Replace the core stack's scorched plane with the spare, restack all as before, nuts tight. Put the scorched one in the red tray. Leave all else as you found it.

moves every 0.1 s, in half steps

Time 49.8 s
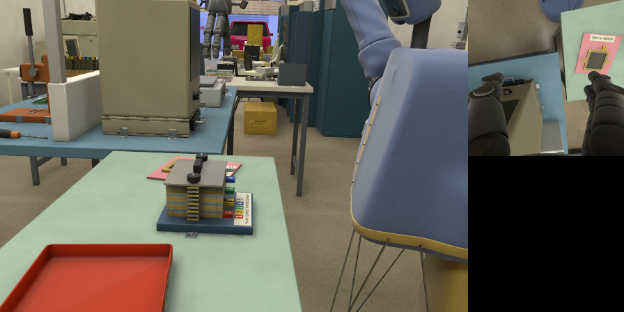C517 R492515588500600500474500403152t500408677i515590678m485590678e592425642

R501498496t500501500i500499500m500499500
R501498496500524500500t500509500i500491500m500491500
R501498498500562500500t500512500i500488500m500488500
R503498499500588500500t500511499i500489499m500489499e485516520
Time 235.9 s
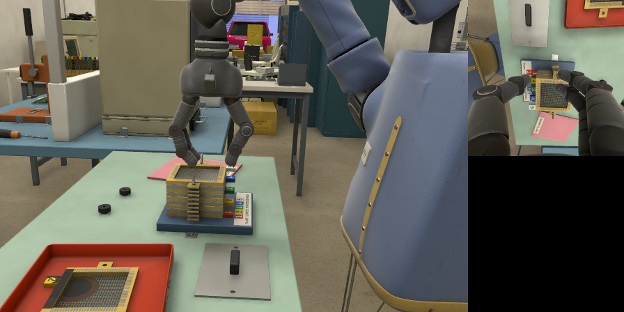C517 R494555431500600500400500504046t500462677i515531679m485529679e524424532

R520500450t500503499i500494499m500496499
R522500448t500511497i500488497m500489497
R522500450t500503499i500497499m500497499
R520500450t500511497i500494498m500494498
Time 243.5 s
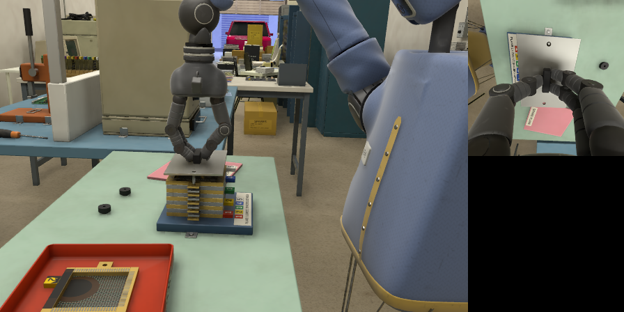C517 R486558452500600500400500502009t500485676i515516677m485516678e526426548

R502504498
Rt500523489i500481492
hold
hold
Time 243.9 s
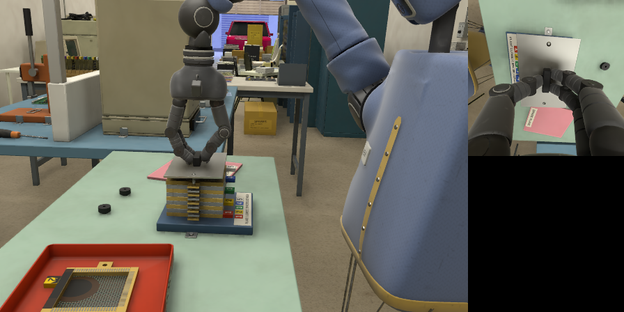C517 R486560452500600500400500502009t500485676i515516677m485516678e526427548

R502506498
R502516498
R502518498
R502512498
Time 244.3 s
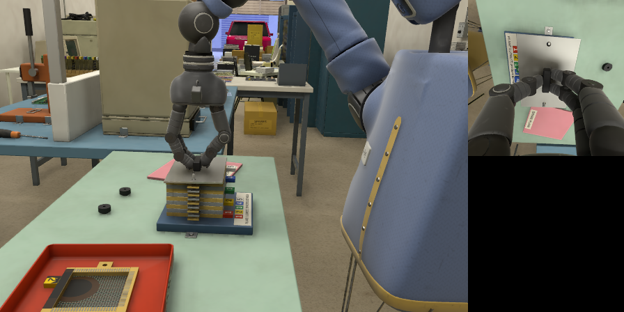C517 R486563451500600500400500502009t500485676i515516677m485516678e524428547

hold
hold
hold
R502500498t500517492i500485494m500485494
Rt500506497i500495498m500495498
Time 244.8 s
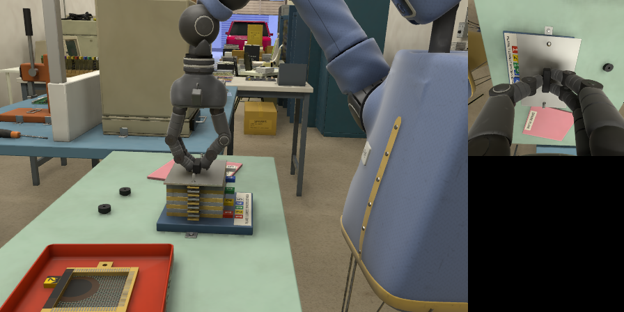C517 R486563451500600500400500502011t500483676i515516677m485516678e523428547

R502498498t500499500i500501500m500501500
Rt500498500i500502500m500502500
Rt500497500i500503500m500503500
Rt500497500i500504500m500504500
Rt500490500i500510500m500509500
Ri500508500
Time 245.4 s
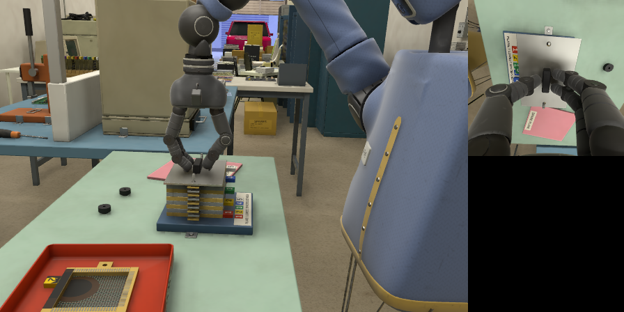C517 R486564451500600500400500502022t500478676i515522678m485522678e523428547

hold
hold
Rm500501500
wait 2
R502486498498500500500
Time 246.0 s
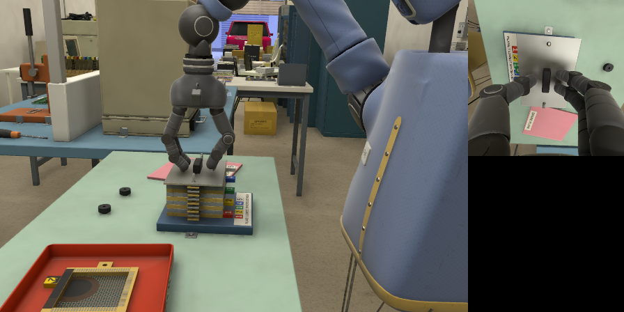C517 R486563451500600500400500502033t500471676i515527678m485527678e523428547

R502470498498502500500t500497500i500503500m500503500
R498450498498506500500e527486512
R490442497500512500500
R464452497500516500500
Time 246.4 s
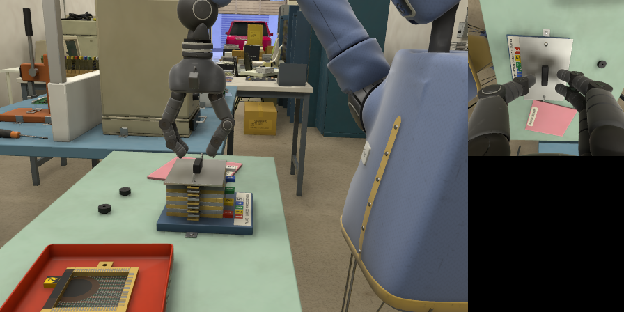C517 R485555451500600499400500507039t500469676i515530678m485530678e528426549

R431472496502520500500m500501500
R401492496502522500500
R389502493500522500500e457518462
R385510496500524500500e453522462
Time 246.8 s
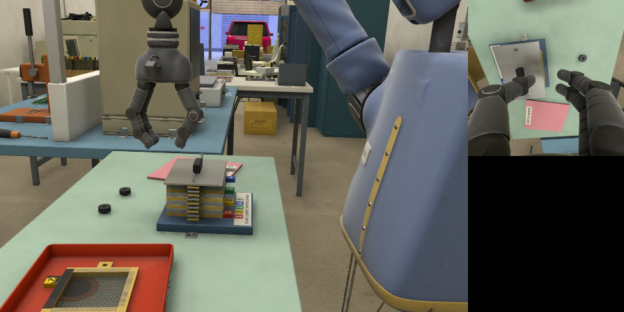C517 R466552451501600499402501521039t500469676i515530678m485530678e522428544

R393518495500524502500
R407540496500524502500
R423562494500524502500
R440584497500522504500
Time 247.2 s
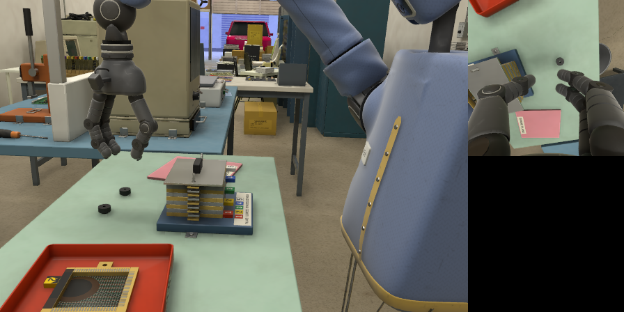C517 R446560450502600499408502538039t500469676i515530678m485531678e510435537

R455594496500520504500
R472588496500516502500
R484570497500512502500
R494546499e475526492
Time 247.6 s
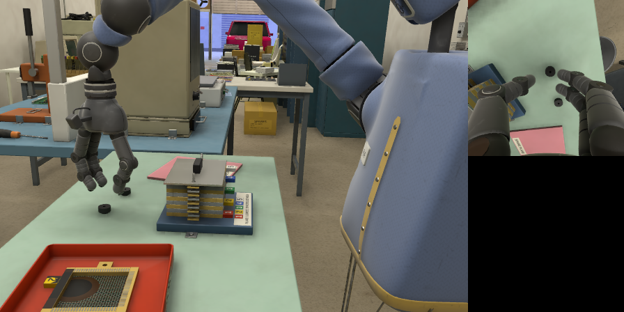C517 R439578450501600499413501549039t500469676i515530678m485531678e499445535

R500528498
R502512498
R502504498
hold
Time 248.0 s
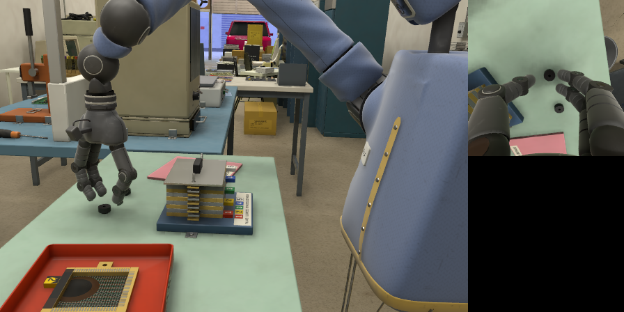C517 R438582450500600499413501550039t500469676i515530678m485531678e497447534

hold
hold
R498506498502500500500t500504500i500496500m500495500
R494514499
R494522499i500496500
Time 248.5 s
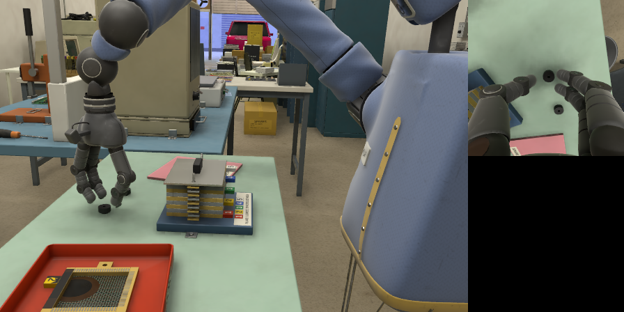C517 R438584450501600500413501550034t500471676i515528678m485527678e496448533

R498524498t500502500
R502522498
R504518498t500503499i500498499m500497499
Rt500500501i500500501m500499500
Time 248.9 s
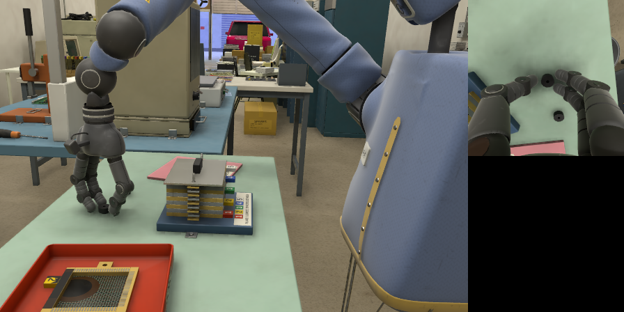C517 R437589450500600500413501550029t500474676i515526677m485525678e494450533

Rt500499501i500500501m500500501
Rt500503501i500497501m500496501
Rt500504500i500496500
Rt500505500i500495500m500495500
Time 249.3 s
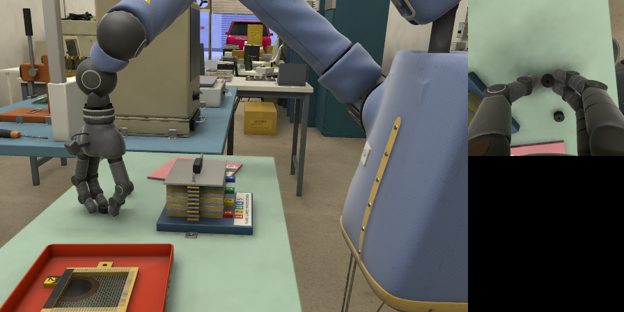C517 R437589450500600500413500550024t500477677i515523678m485523678e494450533

Rt500501500i500499500m500498500
Rt500505499i500496499m500495499
Rt500509497i500493498m500492498
Rt500512496i500491497m500490497
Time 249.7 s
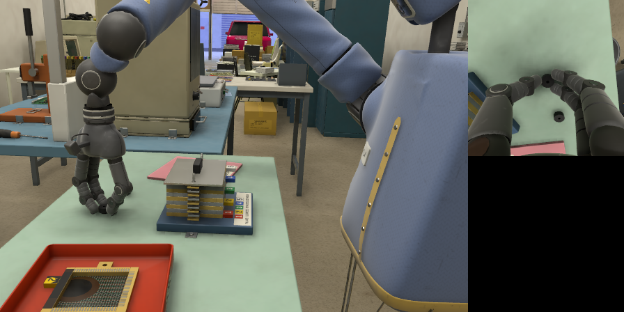C517 R437589450500600500413500550015t500481676i515518677m485519678e494450533

hold
Ri500493498m500491497
Ri500494498
hold
hold
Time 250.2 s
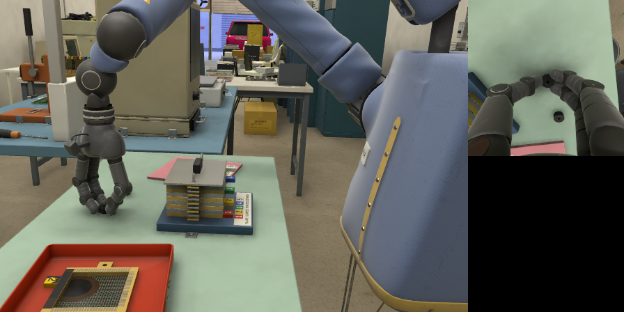C517 R437589450500600500413500550013t500482675i515517677m485519677e494450533

R502492498
R504478498
R506456497500496500500m500492498
R514436495500492500500t500507498
